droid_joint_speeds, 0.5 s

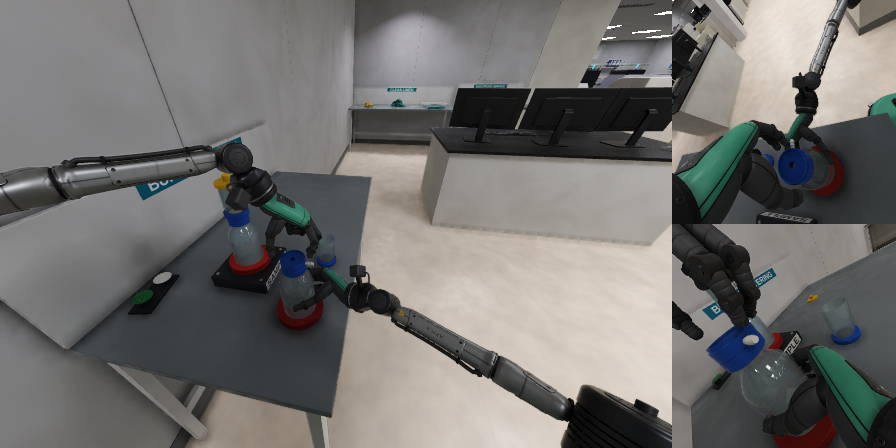R joints 51 22 -68 81 -83 16 -154, 519 148 73, -22 91 -34, 97 24 0, 78, tips 15 0 124, 21 93 125, 5 94 125, -12 95 122, -27 89 109. L joints 115 50 -106 95 115 -61 -32, 519 150 207, -5 14 -99, -33 93 15, 67, tips 15 -6 125, 24 -87 125, 6 -88 125, -10 -40 66, -21 -40 58. Torso joints 240. Base. Camera 149 10 531, 83 9 -55, 10 -99 -1

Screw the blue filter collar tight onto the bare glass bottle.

[-0.02, -0.01, 0.01, -0.02, 0.02, 0.01, -0.04, 0.34, 0.000, 0.000, 0.000, 0.000, 0.000, 0.000, 0.000, 0.000, 0.000, 0.000, 0.000, 0.000, 0.000, 0.000, 0.000, 0.43, -0.07, -0.44, 0.48, -1.04, 0.05, 2.72, 0.30, 0.000, 0.000, 0.000, 0.000, 0.000, 0.000, 0.000, 0.000, 0.000, 0.000, 0.000, 0.000, 0.001, 0.002, 0.003, 0.004, 0.000, 0.000, 0.000]
